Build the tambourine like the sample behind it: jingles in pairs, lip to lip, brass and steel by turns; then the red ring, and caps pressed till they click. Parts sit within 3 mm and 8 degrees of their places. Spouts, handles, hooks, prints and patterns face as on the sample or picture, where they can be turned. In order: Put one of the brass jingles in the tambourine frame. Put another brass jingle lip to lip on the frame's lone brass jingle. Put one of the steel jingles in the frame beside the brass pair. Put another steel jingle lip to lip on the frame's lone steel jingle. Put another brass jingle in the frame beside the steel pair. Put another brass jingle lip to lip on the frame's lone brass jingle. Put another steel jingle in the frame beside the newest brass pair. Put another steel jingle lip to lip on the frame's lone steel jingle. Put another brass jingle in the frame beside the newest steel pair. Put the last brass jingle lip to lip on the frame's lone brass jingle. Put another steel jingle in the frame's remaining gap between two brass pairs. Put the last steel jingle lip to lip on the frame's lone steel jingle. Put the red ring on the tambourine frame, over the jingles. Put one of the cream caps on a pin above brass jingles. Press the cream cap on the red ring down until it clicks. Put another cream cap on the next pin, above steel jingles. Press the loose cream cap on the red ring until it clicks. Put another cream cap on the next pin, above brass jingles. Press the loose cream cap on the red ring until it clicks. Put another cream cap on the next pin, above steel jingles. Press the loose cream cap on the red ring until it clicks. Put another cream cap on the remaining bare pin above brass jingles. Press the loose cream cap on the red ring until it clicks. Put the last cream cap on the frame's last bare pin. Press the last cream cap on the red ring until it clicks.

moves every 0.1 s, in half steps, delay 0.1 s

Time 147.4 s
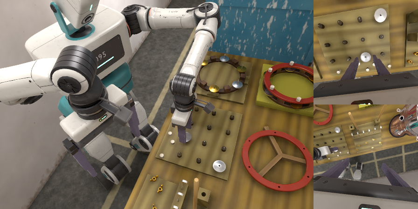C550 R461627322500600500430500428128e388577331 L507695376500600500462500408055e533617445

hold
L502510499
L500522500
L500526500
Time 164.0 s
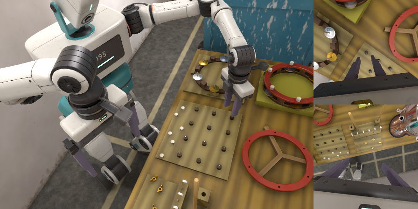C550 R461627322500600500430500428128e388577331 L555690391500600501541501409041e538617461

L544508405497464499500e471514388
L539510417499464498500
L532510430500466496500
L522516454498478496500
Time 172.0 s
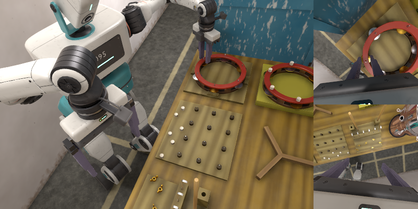C550 R461627322500600500430500428128e388577331 L539694480500600500556500417034e498637543

L490452478500510500500
L481460458500518500494
L468478433501526502500
L460496415501532502500
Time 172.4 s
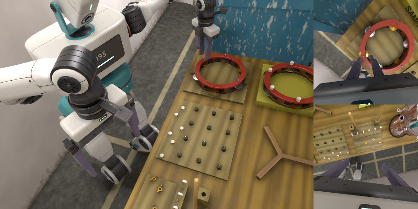C550 R461627322500600500430500428128e388577331 L536685474501600500548499412034e506634539

L455506406500534500500
L454506404498534501500
L454506407498534501500
L455506406498534501500
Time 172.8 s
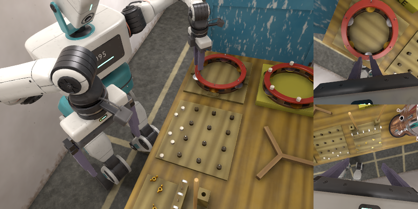C550 R461627322500600500430500428128e388577331 L526686454500600501524501403028e521627525

L455506406498536501500e562460409
L455506406498536501500e555456401
L457504405498534501500
L457506405498534501500
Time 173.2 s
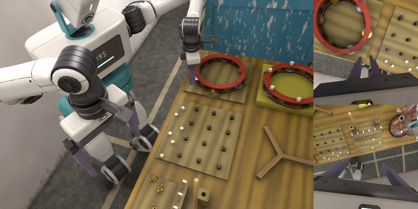C550 R461627322500600500430500428128e388577331 L516687433501600501497501400028e534619503

L461506412498534501500
L466508425498534501500
L477524449498534501500
L487540473498530501500
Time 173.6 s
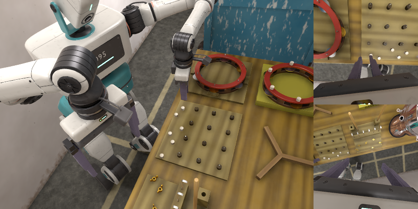C550 R461627322500600500430500428128e388577331 L508689416500600501472501404028e539617482

L496544489498518501500e503512485
L500536496
L500520500
hold
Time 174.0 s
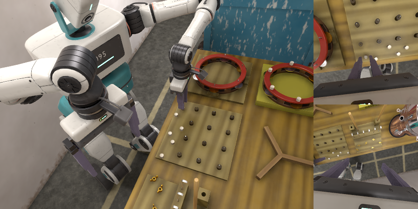C550 R461627322500600500430500428128e388577331 L507697413500600501461500408028e539619480

hold
hold
L502512499
L502524499
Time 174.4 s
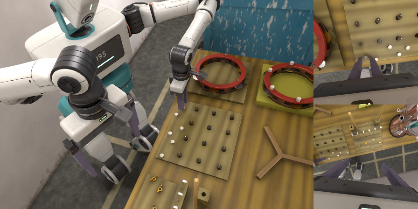C550 R461627322500600500430500428128e388577331 L507698413500600500461500408028e539619480

L500526500
L500522500
L500512500
hold
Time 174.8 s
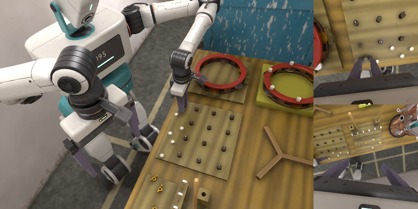C550 R461627322500600500430500428128e388577331 L507703413500600500461500408028e540622479

L500500500
L500500500500500500472
hold
hold
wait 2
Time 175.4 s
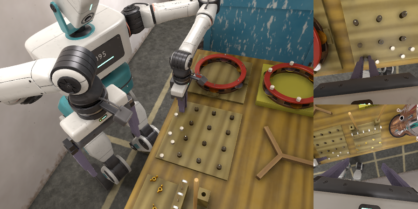C550 R461627322500600500430500428128e388577331 L507703413500600500461500408014e540622479

hold
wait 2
L500482500
L501462502
L511448508
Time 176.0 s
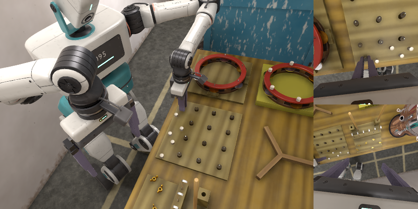C550 R461627322500600500430500428128e388577331 L507699413500600500461500408014e539620480

L527448515
L548460529500500500500
L569476542
L579484548
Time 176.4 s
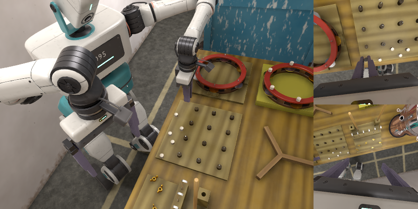C550 R461627322500600500430500428128e388577331 L517690419500600500462499408014e537619492

L581484549e481504570
L581484549e480502559
L579484548
L566488541
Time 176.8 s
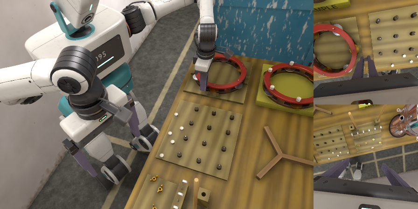C550 R461627322500600500430500428128e388577331 L534687430499600500461499408014e533620505

L551492531
L533506518
L516516509
L506514503
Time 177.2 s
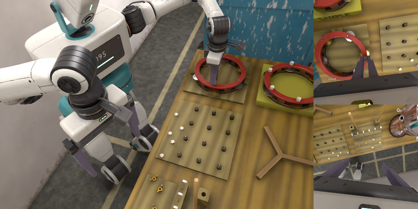C550 R461627322500600500430500428128e388577331 L542688435500600500461500408014e532622509

hold
hold
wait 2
L504502498
L507504496
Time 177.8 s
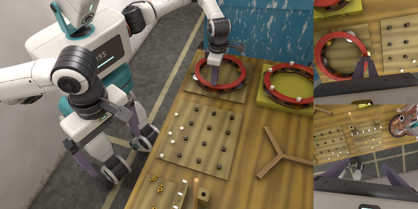C550 R461627322500600500430500428128e388577331 L543688435500600500462500408014e532622509

L505508497
L502512499
L501514502
L501512502
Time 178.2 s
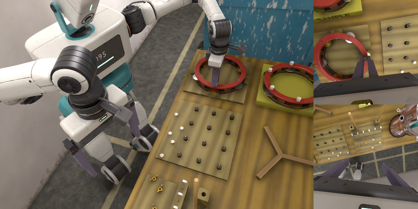C550 R461627322500600500430500428128e388577331 L543690434500600500461500408014e532623509

L500506500
hold
hold
L500500500500500500510
L500500500500500500506
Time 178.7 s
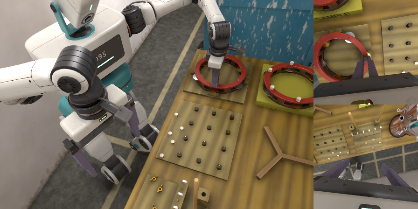C550 R461627322500600500430500428128e388577331 L543692434500600500462500408014e532623509

hold
hold
hold
hold
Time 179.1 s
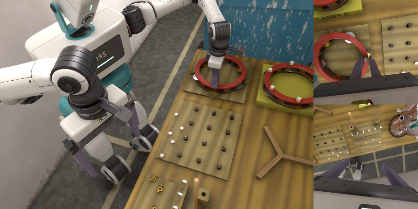C550 R461627322500600500430500428128e388577331 L543692434500600500462500408020e532623509

hold
hold
L500496500
L500488500
L500482500
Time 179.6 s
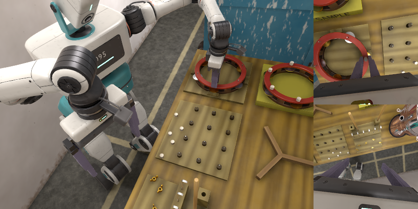C550 R461627322500600500430500428128e388577331 L543690434500600500462500408020e532623509

L500482500
L500488500
hold
hold
